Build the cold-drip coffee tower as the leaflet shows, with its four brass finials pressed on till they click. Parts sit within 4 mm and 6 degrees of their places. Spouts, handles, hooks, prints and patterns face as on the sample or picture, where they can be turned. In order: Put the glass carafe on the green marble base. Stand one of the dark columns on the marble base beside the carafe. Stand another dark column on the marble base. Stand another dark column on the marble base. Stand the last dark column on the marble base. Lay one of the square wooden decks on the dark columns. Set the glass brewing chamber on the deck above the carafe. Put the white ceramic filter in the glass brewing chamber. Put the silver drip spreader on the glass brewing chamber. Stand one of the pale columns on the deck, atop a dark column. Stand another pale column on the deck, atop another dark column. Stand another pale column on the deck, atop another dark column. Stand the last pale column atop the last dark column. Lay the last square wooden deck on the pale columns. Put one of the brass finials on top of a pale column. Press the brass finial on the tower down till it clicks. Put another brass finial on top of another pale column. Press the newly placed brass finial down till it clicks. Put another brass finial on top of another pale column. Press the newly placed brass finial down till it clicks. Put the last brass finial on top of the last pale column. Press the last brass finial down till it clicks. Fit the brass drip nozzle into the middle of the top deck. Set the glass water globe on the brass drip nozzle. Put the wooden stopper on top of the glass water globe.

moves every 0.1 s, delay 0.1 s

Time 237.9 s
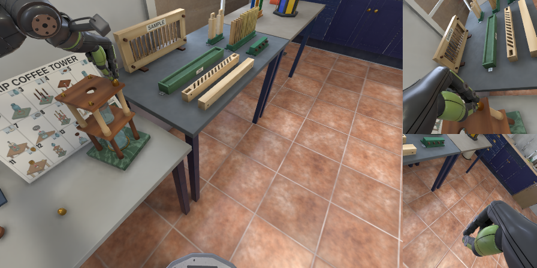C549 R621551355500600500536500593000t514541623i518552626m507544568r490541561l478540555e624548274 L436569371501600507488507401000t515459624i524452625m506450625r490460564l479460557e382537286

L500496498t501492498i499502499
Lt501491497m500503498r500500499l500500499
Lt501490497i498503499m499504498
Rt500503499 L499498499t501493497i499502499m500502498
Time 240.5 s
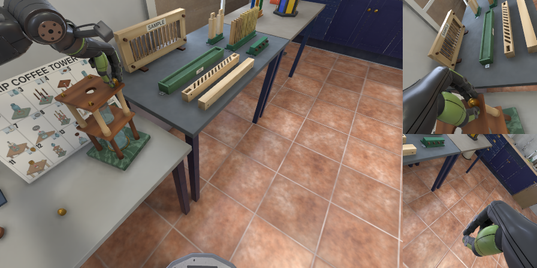C549 R621550355500600500536500593000t514541623i518552625m507544568r490541561l478540555e624548273 L436574370501600504488504401014t515469625i524441626m506441626r490460566l478461559e382539287

Lt502481493i498510496m499510495
Lr500500497
L500498498t502481494i498510497r500500497l501500498
L499497497l500500498
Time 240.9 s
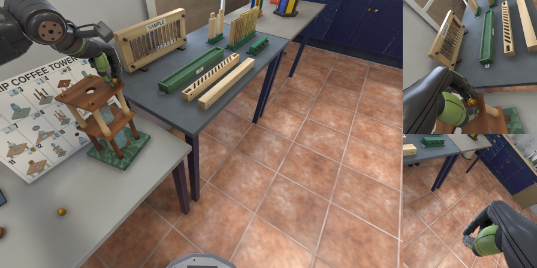C549 R621550355500600500536500593000t514541623i518552625m507544568r490541561l478540555e624548273 L436574370501600503488503401010t515467624i524442625m506442625r490460562l479461557e382539287

Lr500500497l500500498
Lr500500497l500500498
hold
Lt501483494r500499498l500499498
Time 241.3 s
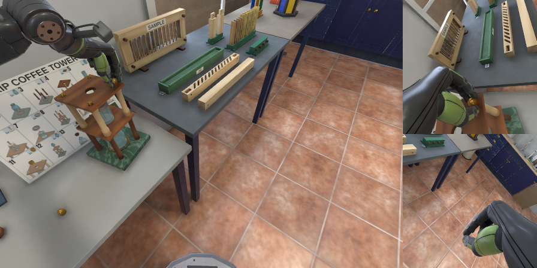C549 R621550355500600500536500593000t514541623i518552625m507544568r490541561l478540555e624548273 L436574370501600503488504401010t515467624i523442626m506442625r491460559l479461553e381539286

hold
L499497499
L499496499r499499499l500499499
hold
L500497498
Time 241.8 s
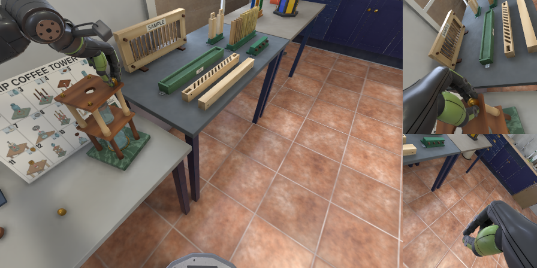C549 R621550355500600500536500593000t514541623i518552625m507544568r490541561l478540555e624548273 L436573370501600503488504401011t515468624i523443626m506442625r490459557l478459552e381539286

Lm500508496r500499499l500499499
hold
Rt501503499
L499499499
L499502499e501498501
L500503499e501498501
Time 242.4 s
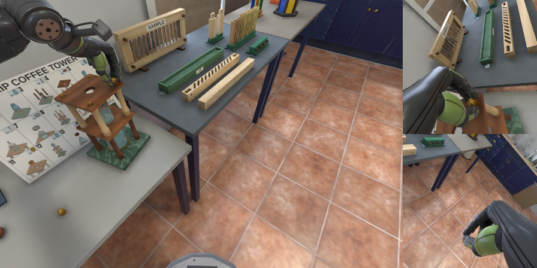C549 R621550355500600500536500593000t514541623i518552625m507544568r490541561l478540555e624548273 L436573370501600504488504401010t515468624i523443626m506442625r490458556l478458551e381539286

hold
L499502499
hold
hold
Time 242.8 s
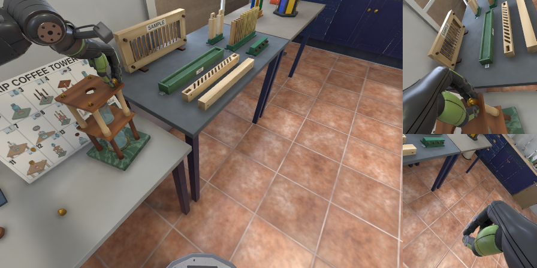C549 R621551355500600500536500593000t514541623i518552625m507544568r490541561l478540555e624549273 L436574370501600504488504401010t515467624i523443626m506442625r490458556l478458551e381539286

Lr500499500
L499499499t500492498i499504499m500504499
L499498499t500501500i500499500m500499500r500501500
L499497499t500502500i500498500m500498500r500501500
L500496498t500504500i500496500m500496500
L500490498t500506500i500491500m500493500r500501502l500501502
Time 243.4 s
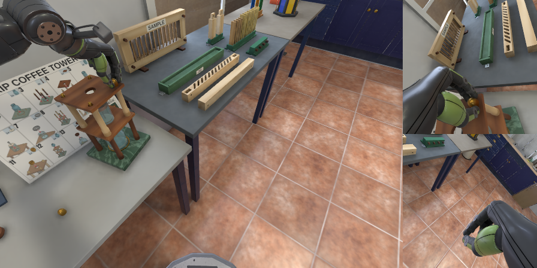C549 R621551355500600500536500593000t514541623i518552625m507544568r490541561l478540555e624548273 L436574370501600503488503401015t515470624i523441626m506440625r490458556l478458551e381539286

L500483499i500492499m500493500r500501503l500501503
L499476499t500501500m500496500r500501507l501502506
L499473499i500499500r500501506l501501503
L500474499l500500502
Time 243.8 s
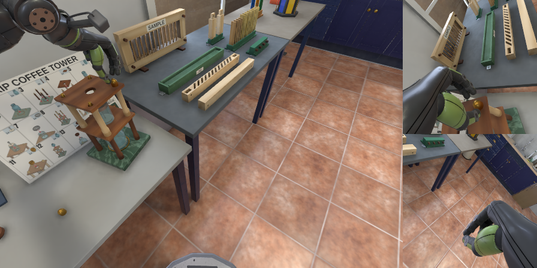C549 R621551355500600500536500593000t514541623i518552625m507544568r490541561l478540555e624548273 L436567370501600504488504401027t515474624i523432625m506433625r490460561l478460555e382536287

L500479499r500500502l500500502
L500488499r500500502
L499495499r500500502
Ll500500501
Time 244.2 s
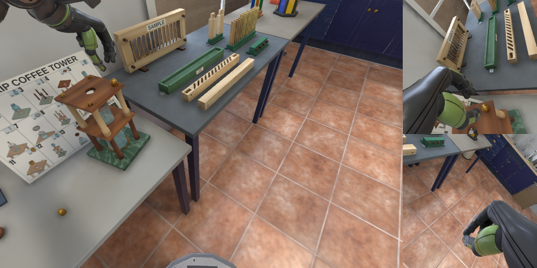C549 R621551355500600500536500593000t514541623i518552625m507544568r490541561l478540555e624548273 L436560370501600504488504401026t515473624i523433626m506433625r490460565l478460558e383534288

hold
hold
Ll501501501
hold
L500500499
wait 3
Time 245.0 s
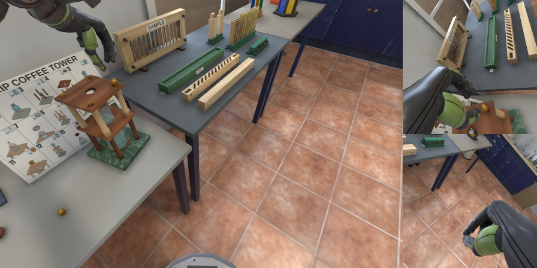C549 R621551355500600500536500593000t514541623i518552625m507544568r490541561l478540555e624548273 L436560370501600503488504401026t515473624i523433626m506433625r490460566l479461559e383534287

B500500503
B500501511
B499501523
B499502535
L498499498500500500500 B499502546
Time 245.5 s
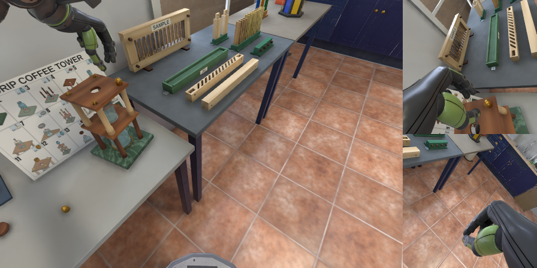C549 R621551355500600500536500593000t514541623i518552625m507544568r490541561l478540555e623548275 L436560370501600503488503401026t515473624i523433626m506433625r490460566l479461559e382534286

B498503555
B498503563
B498504570
B498504575
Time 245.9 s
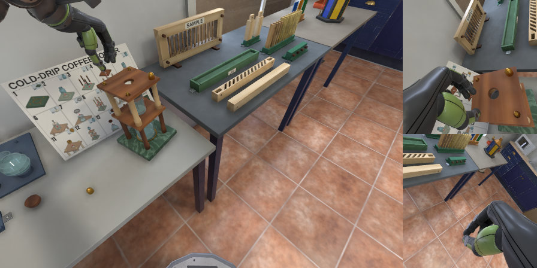C549 R621551355500600500536500593000t514541623i518552625m507544568r490541561l478540555e622548277 L436560369501600503488503401026t515473624i523433626m506433625r490460566l479461559e381534284

B497504578
B497504579
B497504578
B498504575
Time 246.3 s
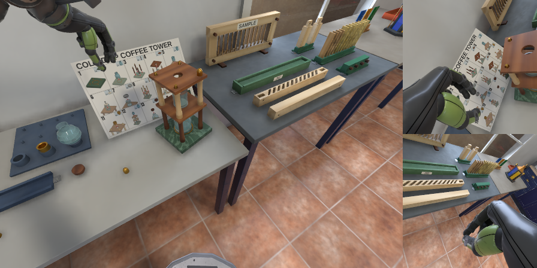C549 R621551355500600500536501593000t514541623i518552625m507544568r490541561l478540555e622548277 L436560369501600503488503401026t515473624i523433626m506433625r490460566l479461559e381534284

B498504570
B498503563
B498503555
B499502546
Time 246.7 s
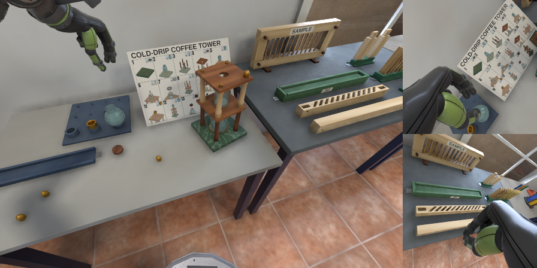C549 R621551355500600499536501593000t514541623i518552625m507544568r490541561l478540555e623548275 L436560369501600503488503401026t515473624i523433626m506433625r490460566l479461559e382534285

B499502535
B499501523
B499501511
L500499499
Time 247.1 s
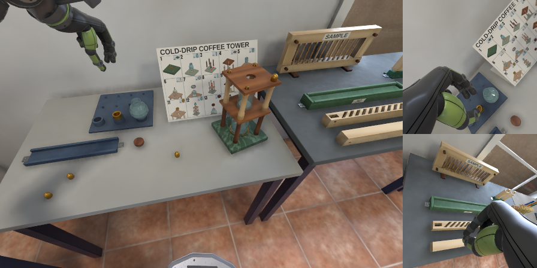C549 R621551355500600500536500593000t514541623i518552625m507544568r490541561l478540555e624548274 L436560369501600503488503401026t515473624i523433626m506433625r490460566l479461559e383534287

hold
hold
hold
hold
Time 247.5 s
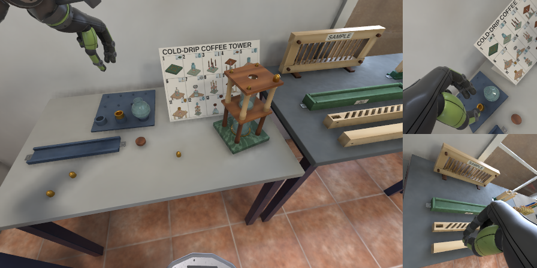C549 R621551355500600500536500593000t514541623i518552625m507544568r490541561l478540555e624548273 L436560370501600503488503401026t515473624i523433626m506433625r490460566l479461559e383534288

L496496495t500501500i500499500m500499500
L491495491500499500500
L483505483500495500500
L476520477500490500500
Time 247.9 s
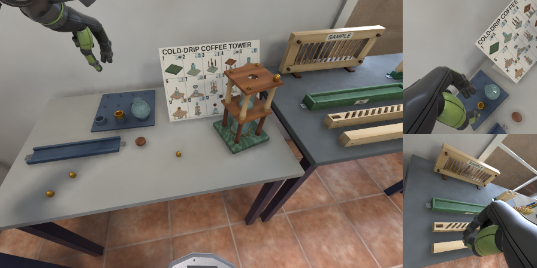C549 R621551355500600500536500593000t514541623i518552625m507544568r490541561l478540555e624548273 L432560366500600503491503400027t515474624i523432626m506432625r490460566l479461559e380535284

L474527476500486500500
L475527477500483500500
L477525478500482500500
L478525479500482500500
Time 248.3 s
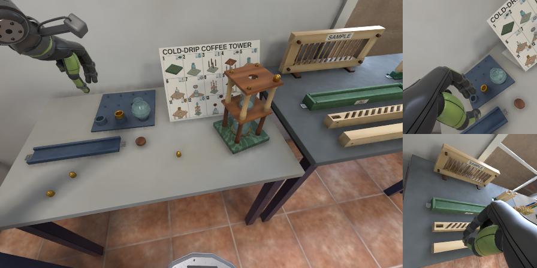C549 R621551355500600500536500593000t514541623i518552625m507544568r490541561l478540555e624549274 L422572356500600504514504401028t515474624i523432626m506432625r490460566l479461559e374540274

Rt500502499 L478525479500482500500
L478525479499482500500
L478525478499482500500
L478525478500482500500
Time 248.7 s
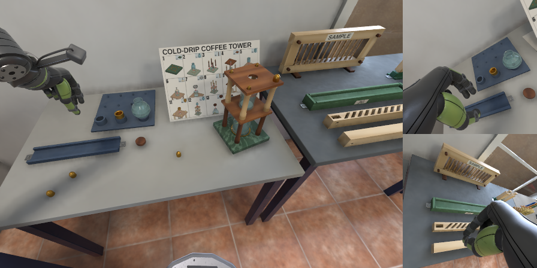C549 R621551355500600500536500593000t514541623i518552625m507544568r490541561l478540555e624548274 L412583348499600503540503409028t515474624i523432626m506432625r490460566l479461559e370545267

L478525479500482500500
L478525479499482500500
L478524479499482500500
Rt501503499 L478524479500482501500
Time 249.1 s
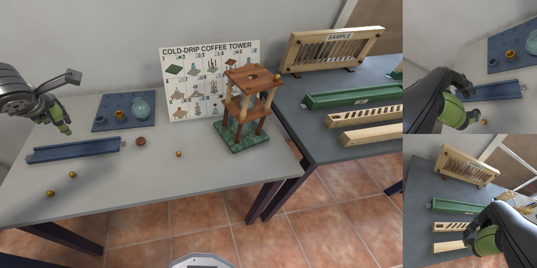C549 R621551356500600500536500593000t514541623i518552625m507544568r490541561l478540555e624548274 L403594339498600503563503423028t515474624i523432626m506432625r490460566l479461559e367549260

L478525479500482501500
L478525478500482500500
L478524479500482500500
L478525479499482500500
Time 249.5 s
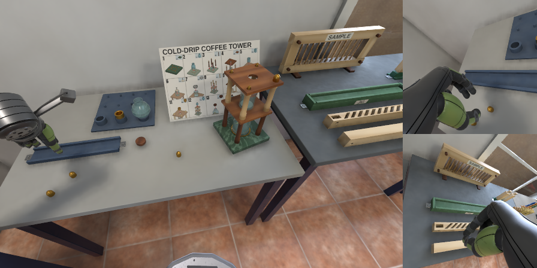C549 R621551356500600500536500593000t514541623i518552625m507544568r490541561l478540555e624549274 L393605330497600502582504442028t515474624i523432626m506432625r490460566l479461559e366551255

L478525479499482500500
L478525478500482500500
L478526479500482500500
L478528480500482500500
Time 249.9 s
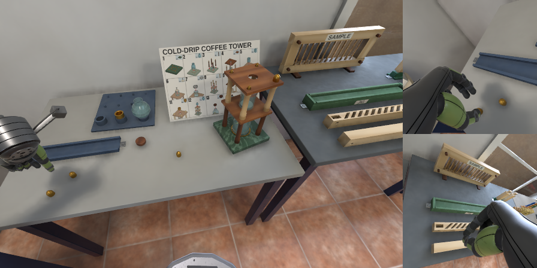C549 R621551356500600500536500593000t514541623i518552625m507544568r490541561l478540555e624549274 L384616321497600501594503466028t515474624i523432626m506432625r490460566l479461559e365553250

L481532482500485501500
L485536485500489501500
L490531490500493500500
L496522495
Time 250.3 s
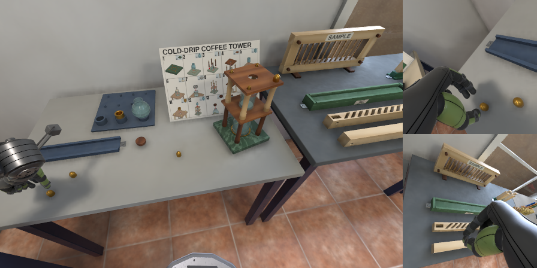C549 R621551356500600500536500593000t514541623i518552625m507544568r490541561l478540555e624549274 L377631315497600500599504483028t515474624i523432626m506432625r490460566l479461559e365554250

L499511499
hold
hold
hold
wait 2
